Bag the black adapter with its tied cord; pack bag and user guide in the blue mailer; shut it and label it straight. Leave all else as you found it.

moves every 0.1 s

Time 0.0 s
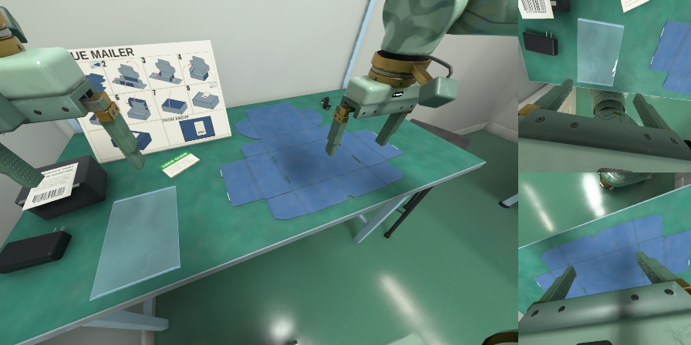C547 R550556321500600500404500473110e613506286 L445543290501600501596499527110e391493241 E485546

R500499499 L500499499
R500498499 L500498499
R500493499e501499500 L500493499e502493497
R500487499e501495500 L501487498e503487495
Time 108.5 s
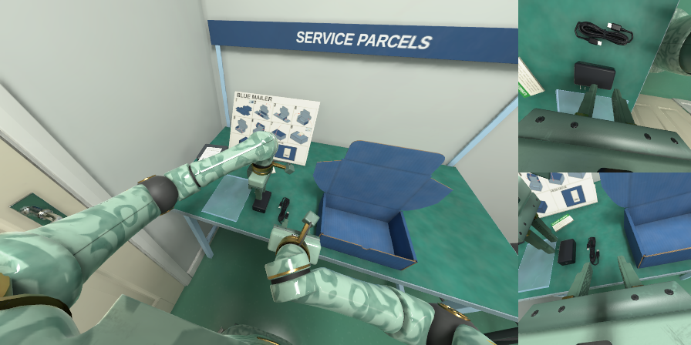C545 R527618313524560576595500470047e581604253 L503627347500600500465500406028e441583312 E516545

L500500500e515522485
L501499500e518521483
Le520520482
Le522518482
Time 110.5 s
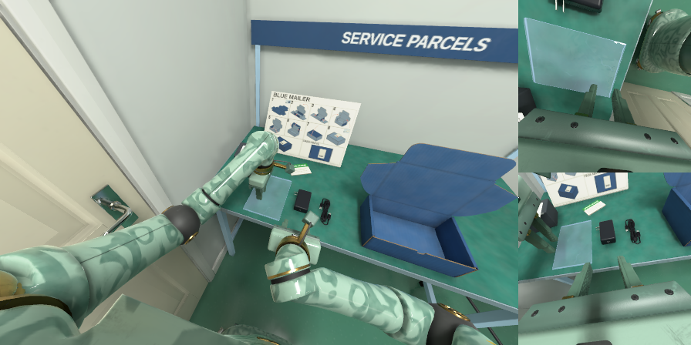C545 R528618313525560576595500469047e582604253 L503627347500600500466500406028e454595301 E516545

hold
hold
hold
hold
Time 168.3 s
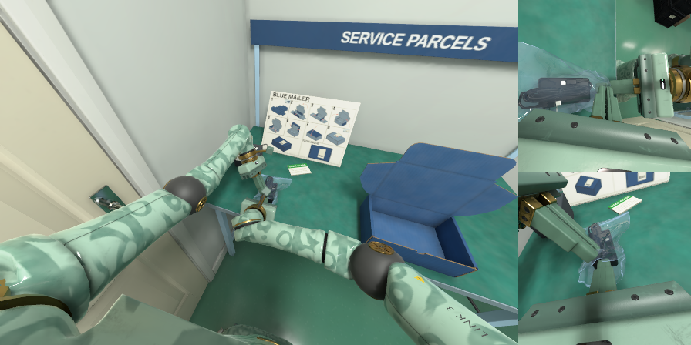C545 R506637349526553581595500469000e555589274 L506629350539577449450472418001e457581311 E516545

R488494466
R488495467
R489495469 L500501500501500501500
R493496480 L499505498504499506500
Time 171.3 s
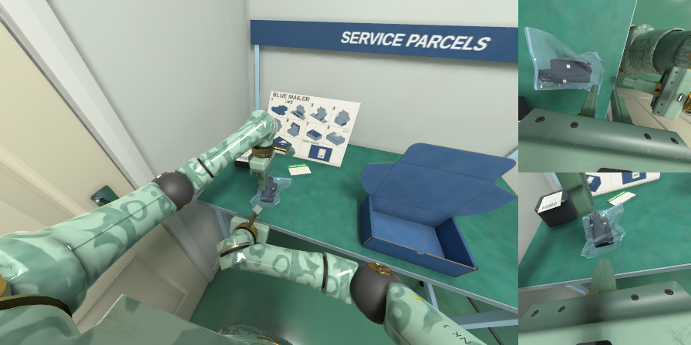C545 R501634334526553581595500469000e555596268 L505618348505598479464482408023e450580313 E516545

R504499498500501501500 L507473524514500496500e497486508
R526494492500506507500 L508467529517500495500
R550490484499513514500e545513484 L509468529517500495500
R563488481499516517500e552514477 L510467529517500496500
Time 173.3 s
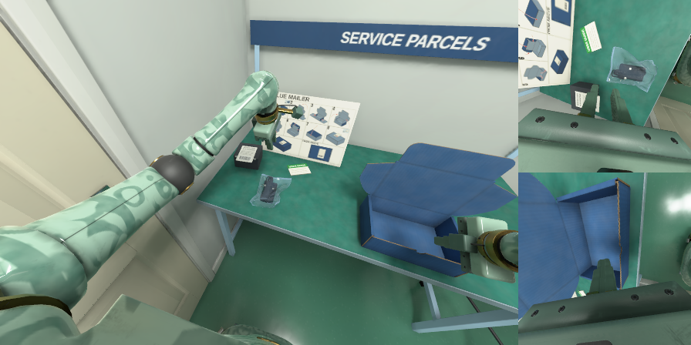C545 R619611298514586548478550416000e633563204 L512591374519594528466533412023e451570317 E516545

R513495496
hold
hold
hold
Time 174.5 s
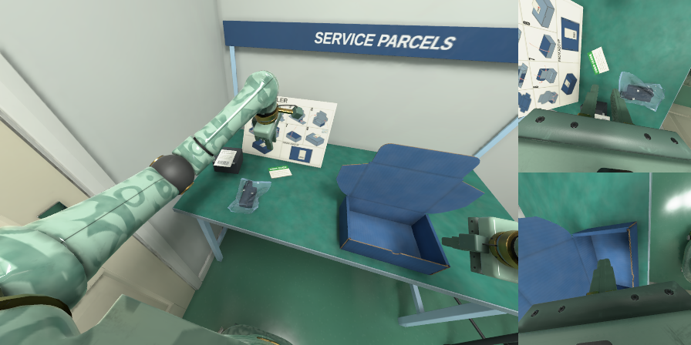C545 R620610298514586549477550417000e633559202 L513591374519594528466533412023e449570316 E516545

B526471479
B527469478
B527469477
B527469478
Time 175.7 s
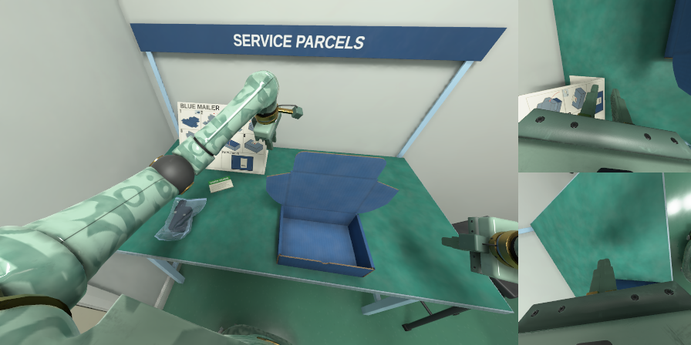C545 R620610298514586548477550417000e633559202 L512591374518594528466533412023e450570317 E516545

B505494496
hold
hold
hold
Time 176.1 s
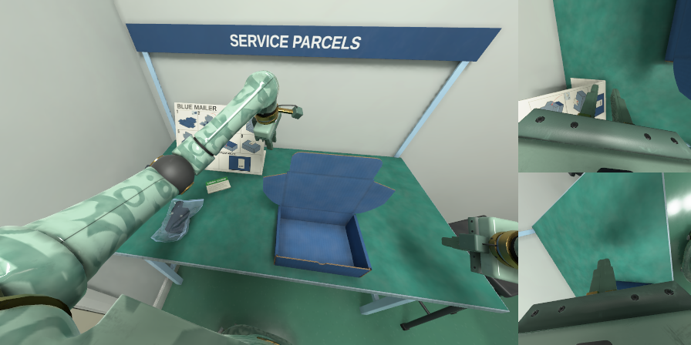C545 R620610298514586549477550417000e634559202 L513591374519594528466533412023e452570318 E516545

hold
hold
hold
hold
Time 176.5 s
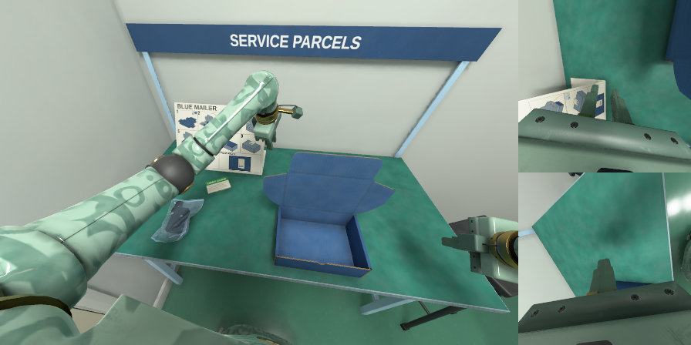C545 R620610298514586548477550417000e634559202 L512591374519594528466533412023e451570317 E516545

R500500498494500502500 L477514501496492501515
R500501497489500503500 L455529502493483501530
R498501497487500504500 L444536503491479502500
R497501496486501504500 L445534502491480502515
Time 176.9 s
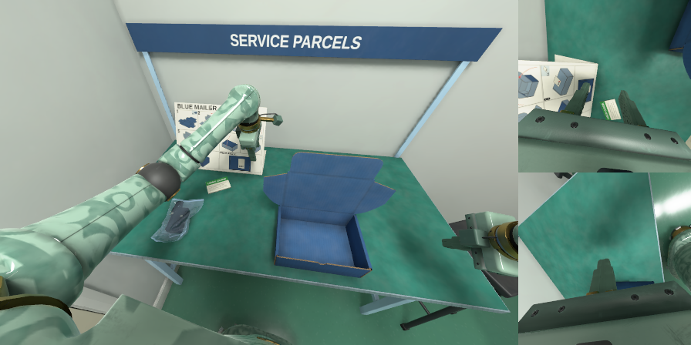C545 R620611297509593535475536410000e634562206 L495602375511597522486523404067e443575316 E516545

R499501495486501504500 L446534501490480502500
R499501495486500504500 L446535501490480502515
R499501496486500504500 L446535502491480502500
R499500496486500503500 L445534502491479502514
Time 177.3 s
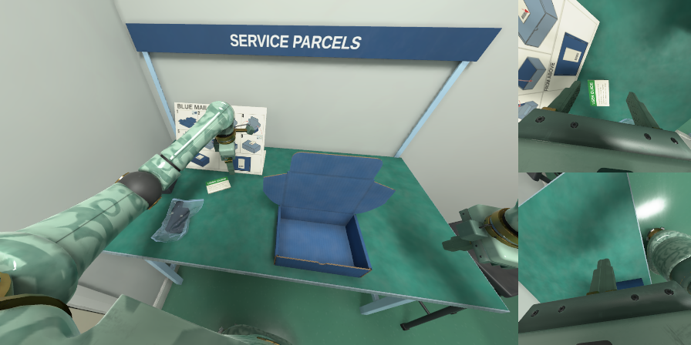C545 R619612295504599515473515405000e633566215 L472617376504599510515509402096e431579313 E516545

R499500495486500503500 L446533502491479502500
R499500495487500504500 L450531501491481502500
R500500497492501502500 L469519500495489502500
L489507499498496501500
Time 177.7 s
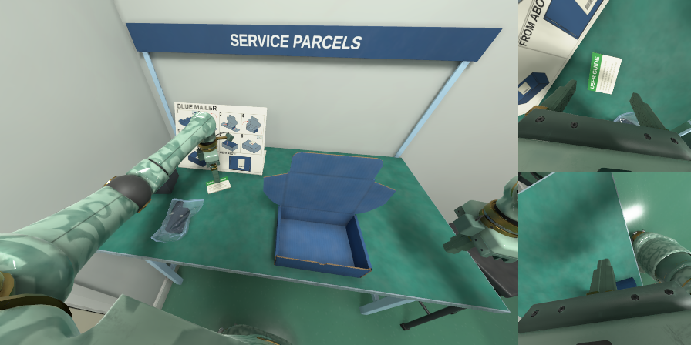C545 R619612293500600500472500404000e632566222 L455628376500600500536500407097e425580311 E516545

R500500499500500500500
hold
L501499500
R500499500 L501502501501500500495
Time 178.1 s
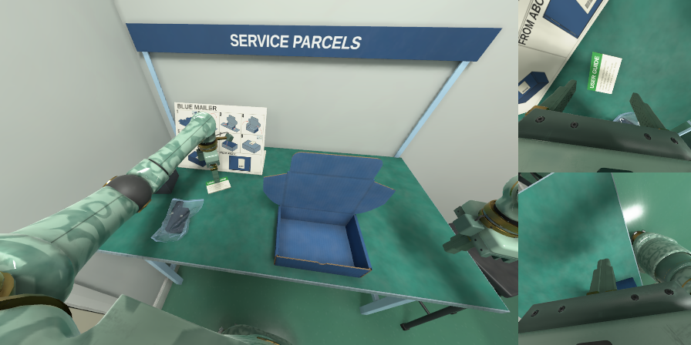C545 R619612294500600500472500404000e632566223 L455628376500600500536500407097e425580311 E516545

L501517501
L502533502500499500496
L502537502500498500500
L500532501501499500494
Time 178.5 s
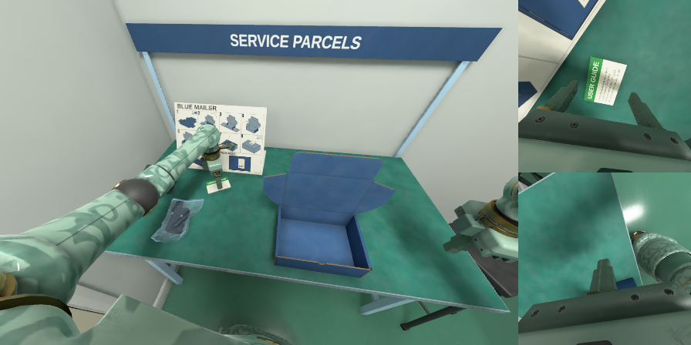C545 R619612294500600500472500404000e632566223 L456639377500600500538500407091e428582310 E516545

L500525500
L499518500
L500509500
hold
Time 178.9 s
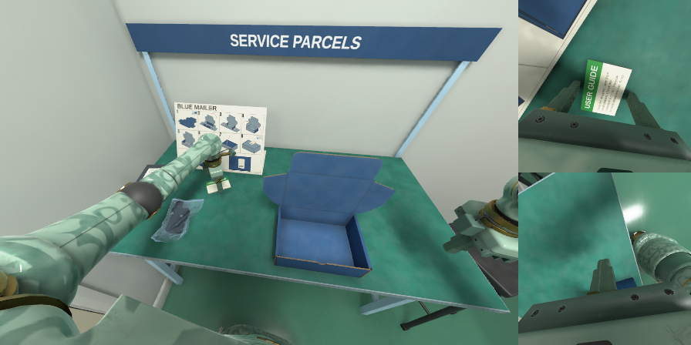C545 R619612294500600500472500404000e632566223 L456648377500600501538501407085e430584310 E516545

L500500500
hold
hold
L500500499499499499500
L499501498
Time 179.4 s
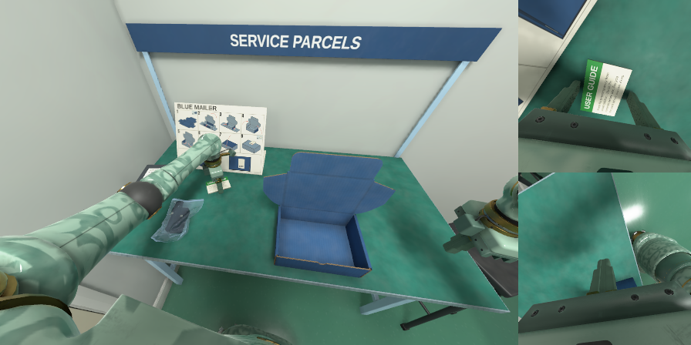C545 R619612294500600500472500404000e632566223 L456648377501600500539500408085e430584310 E516545

hold
hold
hold
L500501500500500501500
L500502500
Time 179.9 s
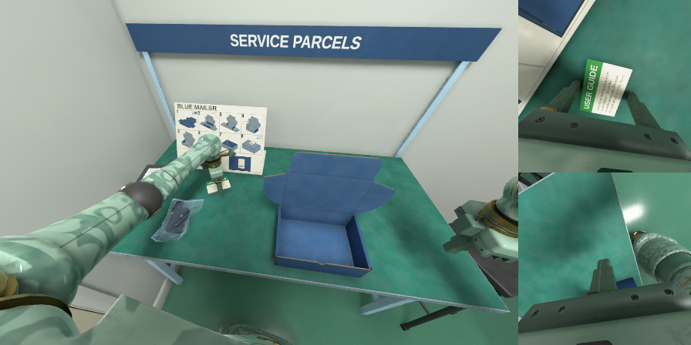C545 R619612294500600500472500404000e632566223 L456649377500600500539500408085e430584310 E516545

L500502500
hold
hold
L500500500500500500497
hold
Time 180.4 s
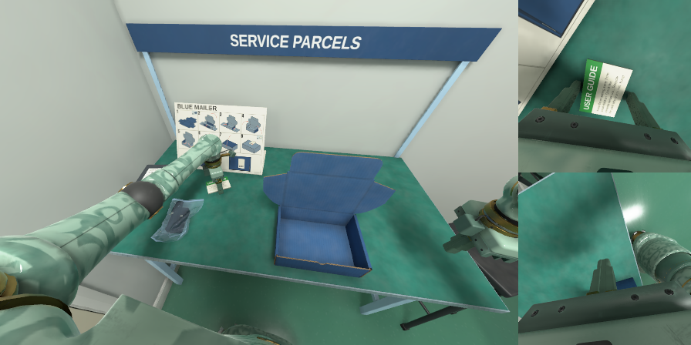C545 R619612294500600500472500404000e632566223 L456649377500600500539500408082e431584310 E516545

L500500499500500500497
L500500499500500500497
L499500500500500500497
L499500500500500500497
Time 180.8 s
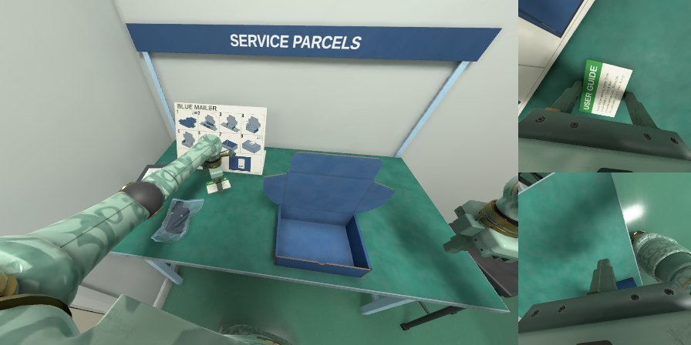C545 R619612294500600500472500404000e632566223 L456649377500600500539500408076e431584310 E516545

L499500500500500500497
L500500499500500500497
L500500499500500500497
L500500499500500500497
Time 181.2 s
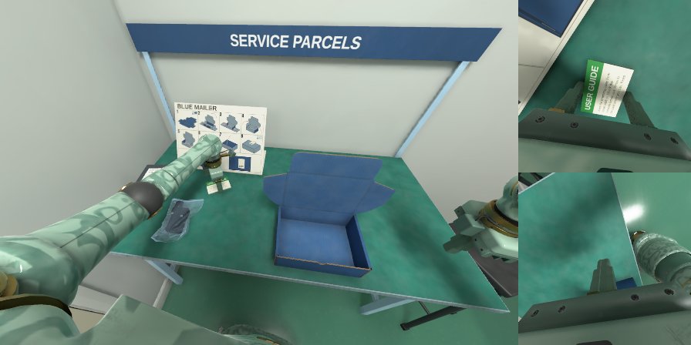C545 R619612294500600500472500404000e632566223 L456649377500600500539500408070e431584310 E516545

L500500500500500500497
L500500500500500500497
hold
L500500500500500500497
L500500500500500500497
L500500500500500500497
hold
L500500500500500500497
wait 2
L500486500
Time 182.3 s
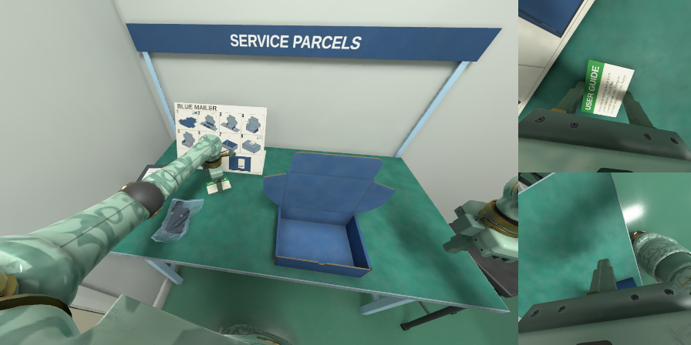C545 R619612294500600500472500404000e632566223 L456649377500600500539500408069e431584310 E516545

L500470499
L499458499
L501455497500501500500
L506457488
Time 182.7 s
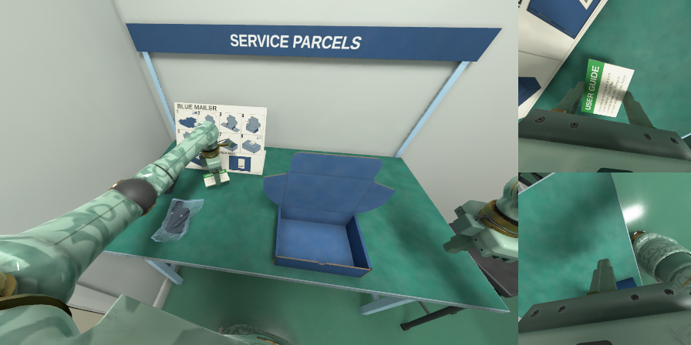C545 R619611294500600500472500404000e632566223 L456634377500600500538500408069e427582310 E516545

L514464476500503500500
L520477463500504500500
L524489454499505500500
L527497449499505500500e488510489
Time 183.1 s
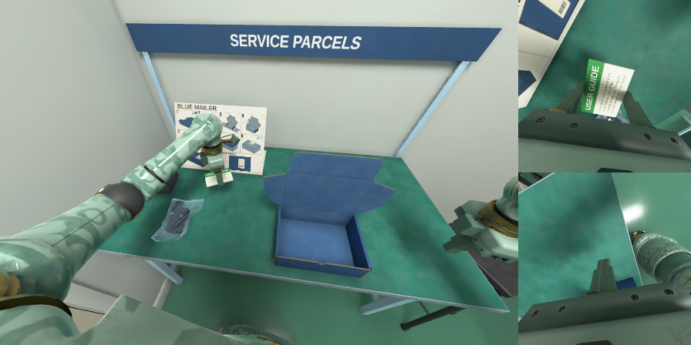C545 R619612294500600500472500404000e632566223 L464623363500600501533501406069e420584307 E516545

L528498449499505500500e491507491
L528498449499506500500e492503495
L527497449498506500500e495500498
L527497448498505500500e499500500
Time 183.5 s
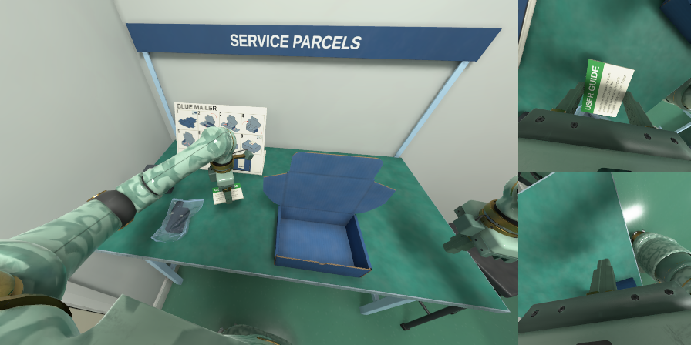C545 R619612294500600500472500404000e632566223 L474622344500600501527501404069e416586304 E516545

L527497449499505500500e501494504
L528497449499505500500e504491508
L529497450499505500500
L534497453499506500500
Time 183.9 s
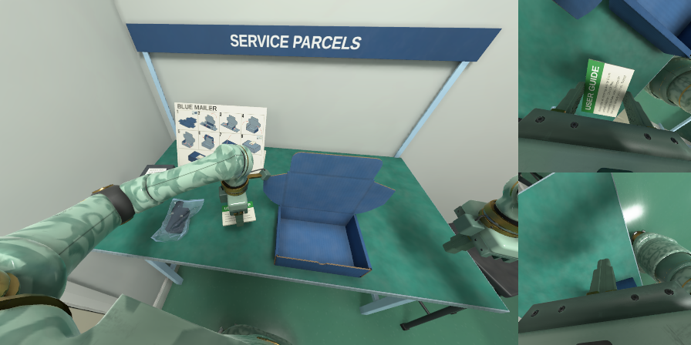C545 R619612294500600500472500404000e632566223 L485620323499600501520501402069e418583307 E516545

L539496460499507499500
L546494470499508499500e545499511
L552494480499509500500e552495512
L555494490499509500500e555490511
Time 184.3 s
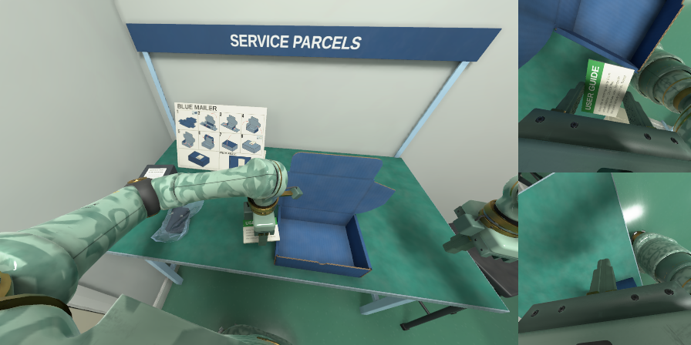C545 R619612294500600500472500404000e632566223 L506618308499600500507500400069e436582312 E516545

L556494498500508500500e555491505
L557494502500508499500e555495497
L557494503500509499500e555497491
L557494504500509499500e555497486
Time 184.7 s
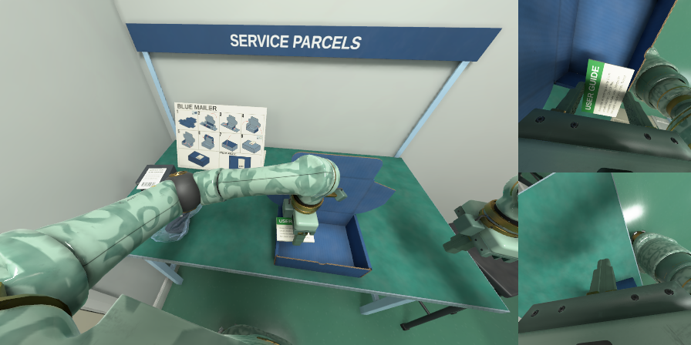C545 R619612294500600500472500404000e632566223 L529616307499600500495500400069e459579312 E516545

L553494504500508499500e552496483
L533496502500505499500
L512498500
hold
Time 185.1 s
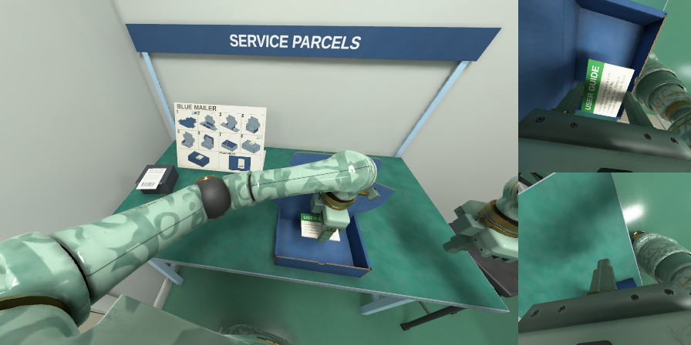C545 R619612294500600500472500404000e631566223 L544614308499600499487499401069e473577307 E516545

hold
hold
hold
hold
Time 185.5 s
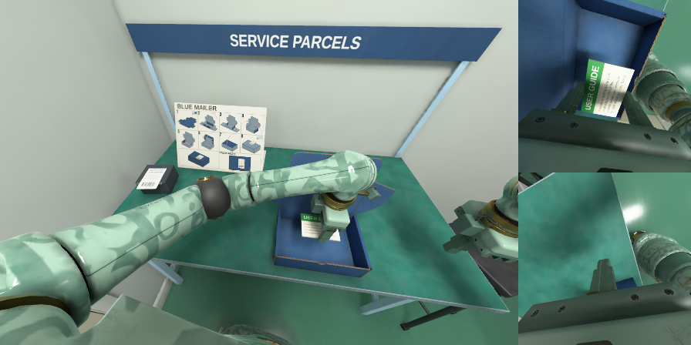C545 R619612294500600500472500404000e632566223 L544614308500600499487499401069e473577307 E516545

L500500501
hold
hold
hold
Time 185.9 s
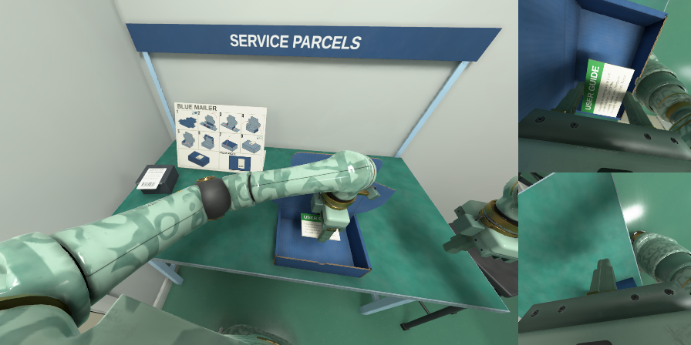C545 R619612294500600500472500404000e632566223 L544614309500600499487499401069e474577307 E516545

L500518500
L502538501501501500500
L502548502
L502546502
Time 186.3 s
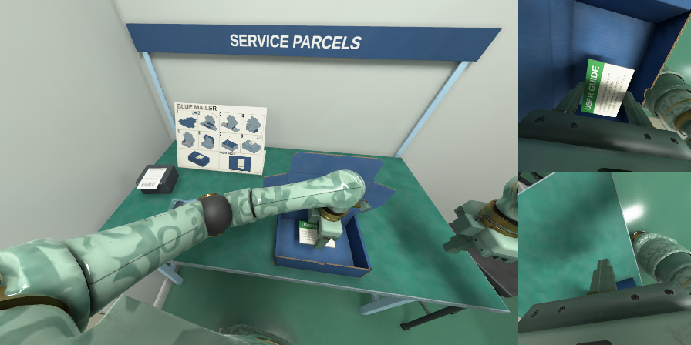C545 R619612294500600500472500404000e632566223 L545630309499600500486500401069e474585302 E516545

L500546501
L500543500
L499534500
L500523500
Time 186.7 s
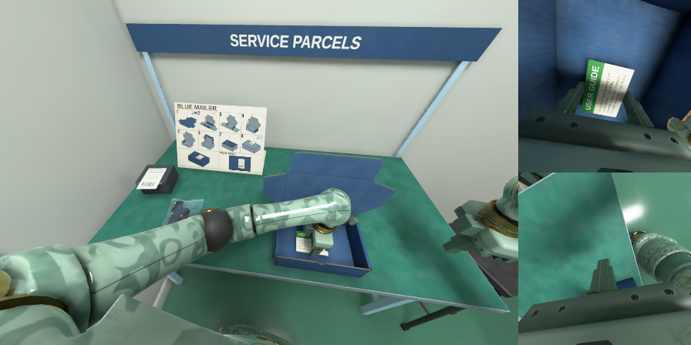C545 R619612294500600500472500404000e632566223 L545646310500600500486500401069e474592296 E516545

L500511500
L499504499
hold
L499501499500500500515
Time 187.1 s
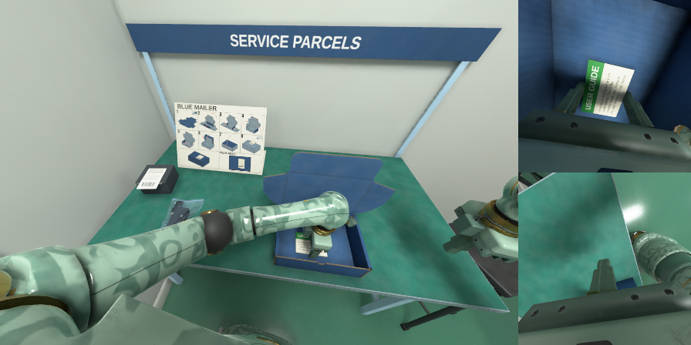C545 R619612294500600500472500404000e632566223 L545647310500600500486500401069e474592295 E516545

hold
hold
hold
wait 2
L500485499
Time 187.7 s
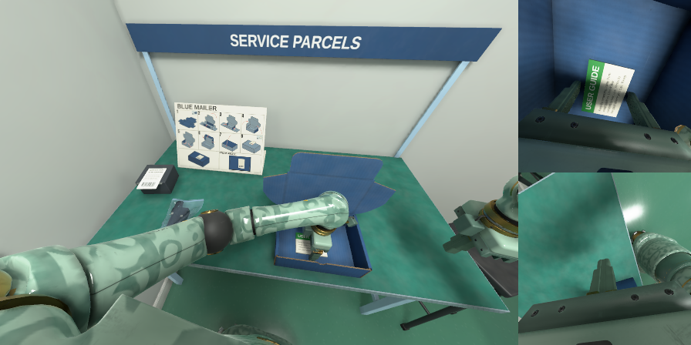C545 R619612294500600500472500404000e632566223 L545647310500600500486500401084e474592295 E516545

L500467498
L500453497
L498447496
L493446498500497500500
